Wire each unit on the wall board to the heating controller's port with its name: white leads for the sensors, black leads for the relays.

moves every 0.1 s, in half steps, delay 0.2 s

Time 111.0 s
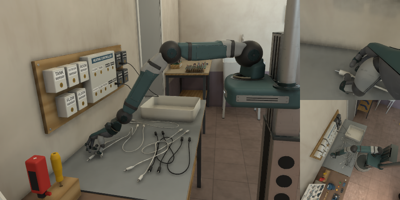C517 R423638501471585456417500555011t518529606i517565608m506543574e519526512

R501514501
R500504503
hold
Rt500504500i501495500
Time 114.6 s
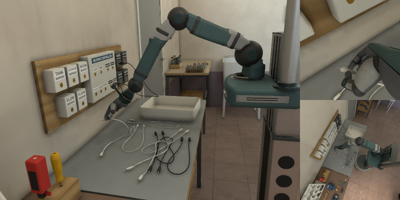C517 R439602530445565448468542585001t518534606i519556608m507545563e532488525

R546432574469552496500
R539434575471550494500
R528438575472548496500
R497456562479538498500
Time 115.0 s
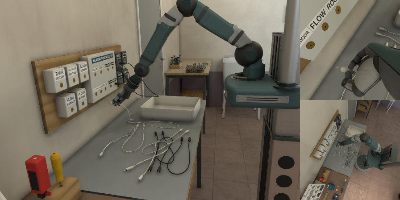C517 R448587546428556458501561579001t518534606i519556608m507545563e543475530

R460480545490520498500
R443496530496506498500
R451502520
R473500511
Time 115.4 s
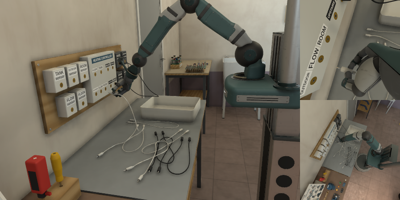C517 R442582556423553466516569571001t518534606i519556608m507545563e543476533

R491498505
hold
hold
R500500500500500500500
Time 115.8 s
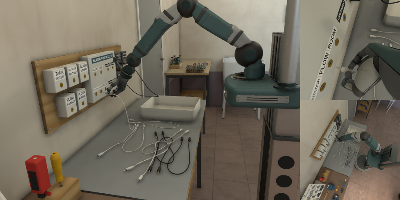C517 R438582558422553466516569571001t518534606i519556608m507545563e541479533

hold
hold
R493498504495504494500
R484496506492508488500
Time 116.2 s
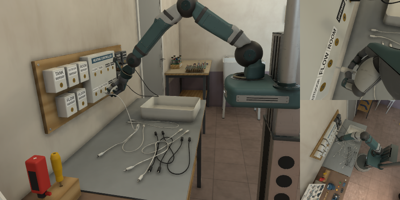C517 R438582558422553466516569571001t518534606i519556608m507545563e541479533

R483494508495506491500
R487496506
R490496504
R490496504500500500500
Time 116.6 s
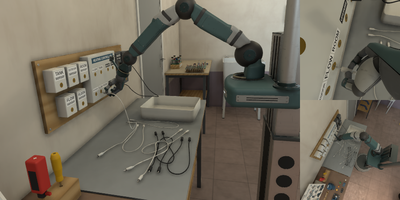C517 R435581559424556467522570567001t518534606i519556608m507545563e539480534

R493494504500502503500
R494490505500504506500
R498492504501504507500
R501492504500504506500
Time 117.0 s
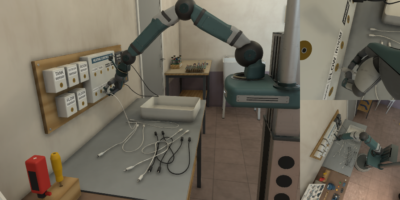C517 R434580560423555467522571567001t517534606i519556608m507545563e539481534

R498496504501498499500t500506497
R497498503503490489500t500505498i501494496
Ri501493496
R497500500502496496500t501506497i502492495
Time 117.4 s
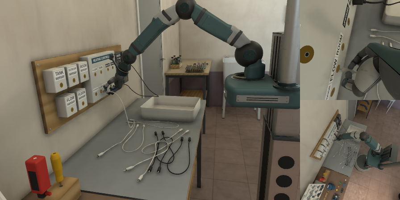C517 R434579560424556467522570568001t517534606i518556608m507545563e539481534

R499500499t501507497
hold
Rt501509495i502490493
R497498500t502518490i503483488m500500501
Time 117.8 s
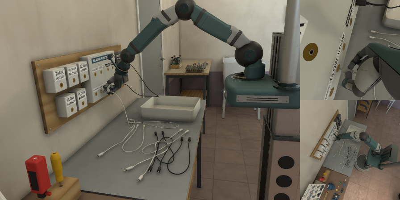C517 R434579560426558466522569569001t517534606i519556608m507545563e539481535

Rt504526482i504476479
R493496501t504526481
R489498502t505527480i505474478m500500499
R484498503
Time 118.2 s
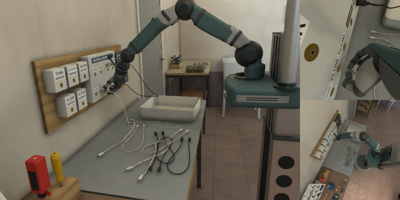C517 R434579560426558466522569569001t516534607i519556608m507545564e539481535

R483498505
R481498503
R477498505
R474498504
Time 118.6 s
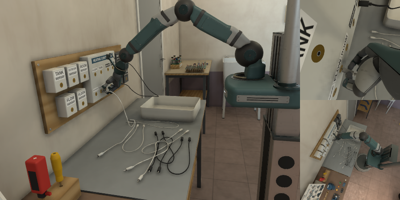C517 R432578561426558466522569569001t516535607i519556608m507545563e538483535

R476498506
R481498503
hold
hold
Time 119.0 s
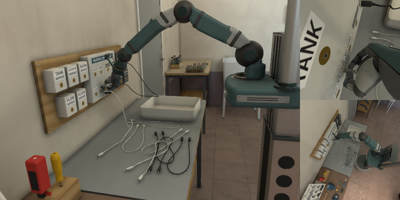C517 R430578561426558466522569569000t515536606i518557609m507545563e537484535

hold
R490498501
R497498497t505520487i505479484
R497498497t502508496i502492495
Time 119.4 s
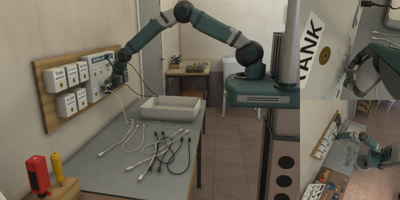C517 R430578561426558466522569569000t515536606i518557609m507545563e537485535

R500494497t500499500i500501500
R514484503500502500500t500497500i500503500
R532474509500504500500t499494500i499504499
R558470504t500491502i498509498m500499505
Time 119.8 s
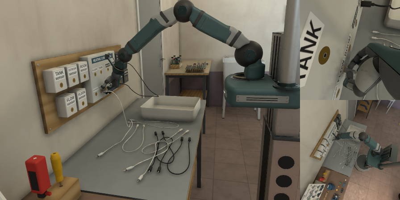C517 R431578561426558466522569569000t516536605i519559610m507545563e537483535

R577470492t501494501i499508499m500498507
R586476476501498499500i500505499m500498508
R590486462503490494500t502499500m500500506
R578508443506476489500i500499500m500501504
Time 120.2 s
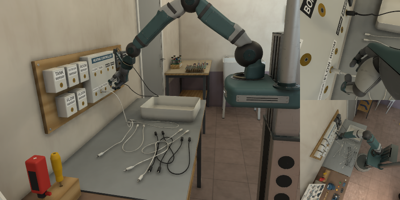C517 R446571560425558467523569569012t516528607i517567608m507542569e549470533

R561530428511462485500m500501503
R540548423512454481500
R526554422512450481500
R516550431512454484500
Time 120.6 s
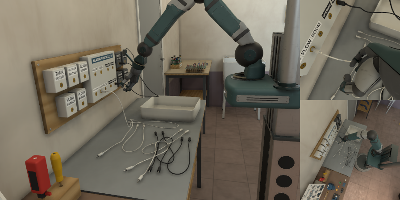C517 R460575548438565457513563576012t517528607i517566608m507543573e555465529

R513542443509460486500
R511532455506470489500
R507522469505480493500
R504510483
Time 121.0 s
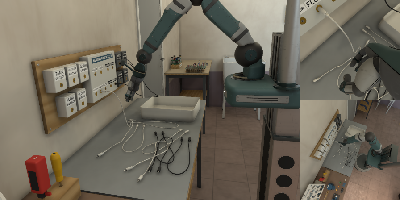C517 R465585534462575446494556583012t517528607i517566608m507543574e551467526

hold
R500500500500500500500
hold
R499502499500498500500
R490516492504490504500
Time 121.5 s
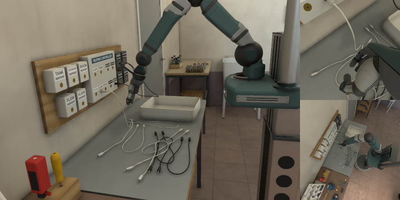C517 R466588531467577445490555583012t517528607i517566608m507543574e549468525

R481536485508480512500
R469556477513470518500
R463568471517464522500
R459576467521460527500
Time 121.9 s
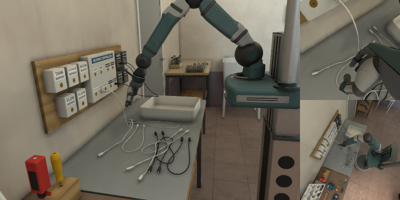C517 R464591529468577445482552583012t517528607i517566608m507543574e546471524

R456582464523458528500
R456584464526458528500
R456584464527460530500
R462574467524466527500
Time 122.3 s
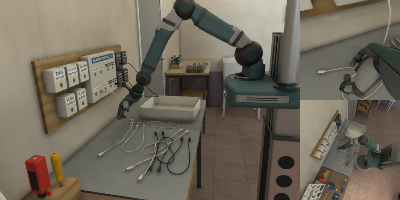C517 R455608522470580448450534580012t517528607i517566608m507543574e535483523

R469564472523472522500
R476548479518478516500
R484532485512486513500
R490516492
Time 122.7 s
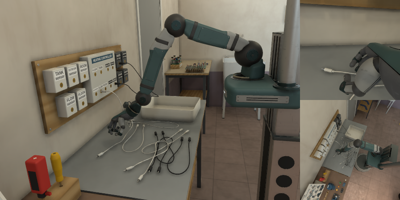C517 R447624516469584455426508567012t517528607i517566608m507543574e525500520

hold
R500500500500500500500
hold
R499502499t500501500
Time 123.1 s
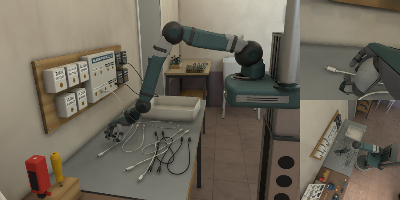C517 R444628514467584457422501562012t517528607i517566608m507543574e523506519

R483512491500498500500
R467524481501496501500i500499499
R453534472501494501500i500499500
R448538469500494500500
R460538477
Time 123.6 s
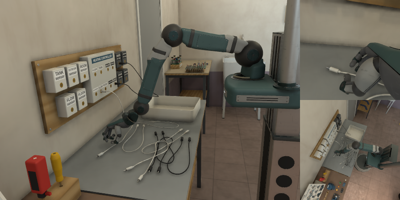C517 R441631512467584457421500561011t517528607i517566608m507543574e522510518

R477536486499498501500
R490530495
R497524500
R500514503
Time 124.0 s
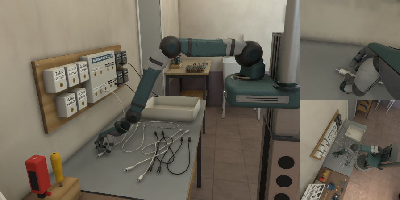C517 R432640506468584456419500559011t517528607i517565608m507543574e519523515

hold
hold
Rt500504500i501495500
R500500500
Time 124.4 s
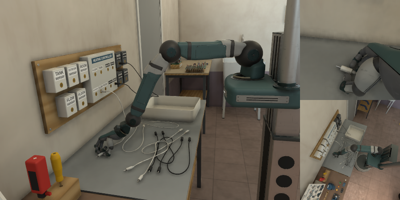C517 R432643506468584456419500559011t517528607i517565608m507543574e519525515

Rt500504500i501495500
Rt500503500i500495500
Ri500495500
Rt500502500i500495500
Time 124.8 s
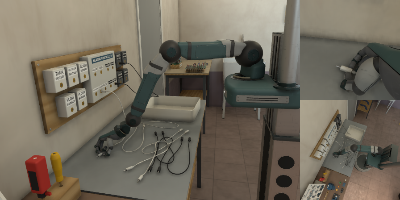C517 R432643506468584456419500559004t518533607i518560608m507543574e519525515

Rt500500499i500499499
Rt500501498i500497498
Rt501504497i501495497m500500497
Rt501506497i501494496
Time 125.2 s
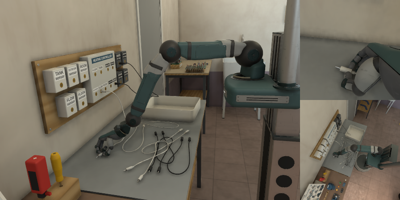C517 R432643506468584456419500559002t518533607i518557608m507543574e519525515

Rm500500497
Rt500504499i501495498m500500497
Rt500502499i501497499m500500497
Rm500500497
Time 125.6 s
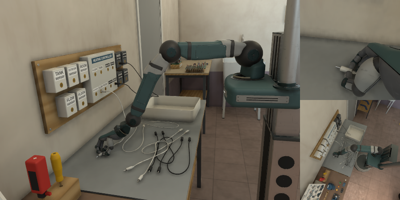C517 R432643506468584456419500559000t518534606i519556607m507543570e519525515

Rt500502499m500500497
Rm500500497
hold
hold
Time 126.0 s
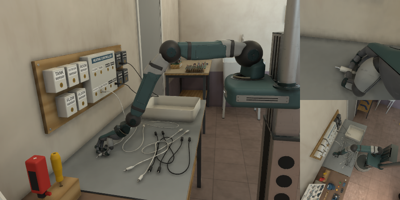C517 R432643506468584456419500559001t518534606i519556608m507544566e519525515

R500496500
R500488500
R500468500
R501446499497502500500
R502426493485512498500
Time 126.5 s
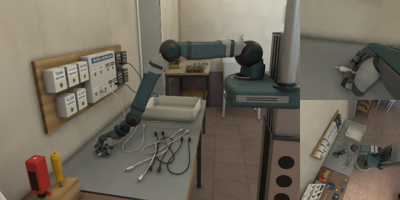C517 R432641506468584456419500559000t518534606i519556608m507543565e520522515

R502420487472524496500
R502426482462532494500i500496498m500501500
R504436478456538494500m500501499
R504440475454540491500t500503499
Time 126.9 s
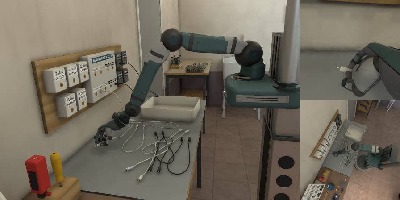C517 R432627505465579450425508566000t518534606i519556608m507543565e522511514

R504440475454540491500
R506438473455542492500m500500499
R506438473455542492500t501504498i501495498
R504440472455542489500m500501498
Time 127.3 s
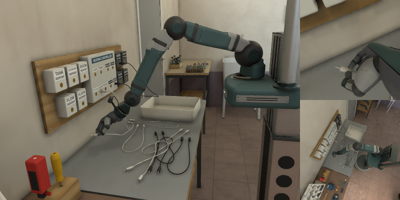C517 R432613499452563439448536577001t518534606i519556608m507544565e526500512

R504438472457542488500
R504436472458542490500
R504438469458542490500t500502499i500497498
R499438472460542488500m500499501
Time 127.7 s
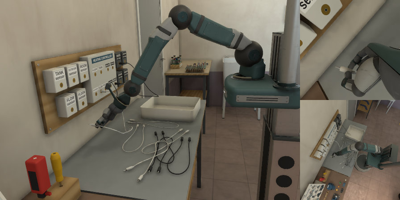C517 R433599494436545438475564573001t518534606i519556608m507545563e531490509

R487442477462540488500m500499502
R461462490476528492500i501496498
R439486507490514495500
R438498515499506496500
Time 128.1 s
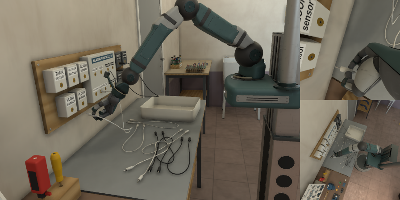C517 R432585488421534449502584554001t518534606i519556608m507545563e536482505

R455500513
R478498506
hold
R499500501
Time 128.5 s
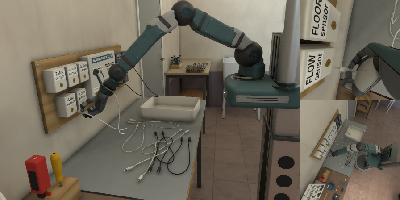C517 R420583490419535453508586550001t518534606i519556608m507544564e532488506

hold
hold
hold
hold
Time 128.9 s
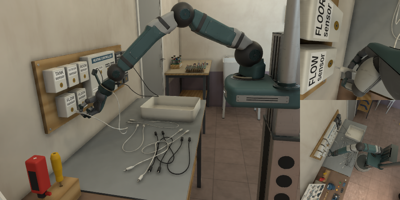C517 R419583491419535453508586550001t518534606i519556608m507544564e532489506

R494498503493510498500
R489498502486518497500
R487498504490514498500
R488498505
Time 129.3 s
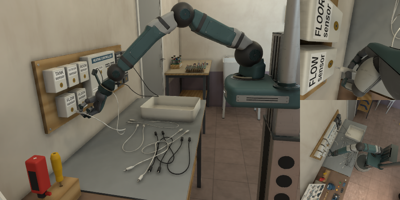C517 R418583491418534455510587548001t518534606i519556608m507544564e531489506

R490496507
R491496505501500499500
R496494504504496496500
R500492508507492493500
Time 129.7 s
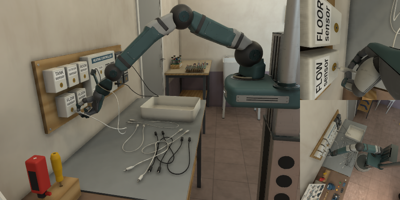C517 R416583492415533459513589544001t518534606i519556608m507544564e530491506

R500492508507494493500
R498494507505494493500t501503499i501495498
R497496506506494492500t501504498i501495497m500500499
R497498503507492493500t501505498i501494497
